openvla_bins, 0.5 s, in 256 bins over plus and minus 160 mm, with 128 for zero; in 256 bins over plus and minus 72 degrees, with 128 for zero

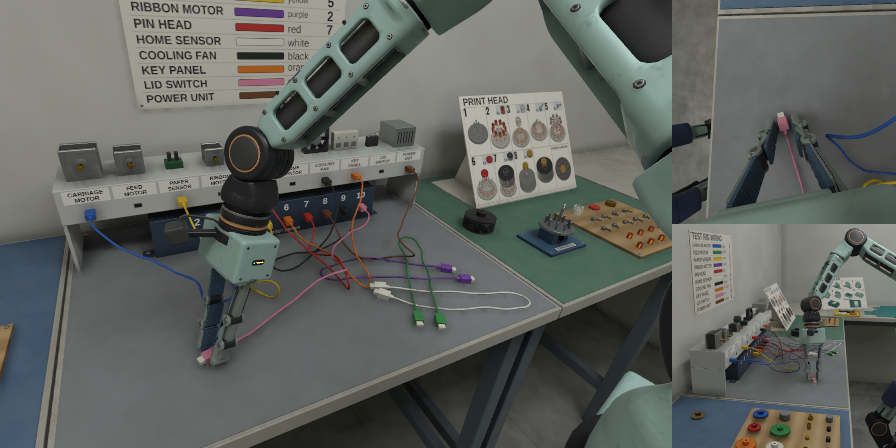R -174 170 572, -28 92 27, -69 -39 61, 26. Base. Camera 1263, 6 -87 -49

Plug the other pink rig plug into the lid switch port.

128 128 128 128 128 128 1 128 128 128
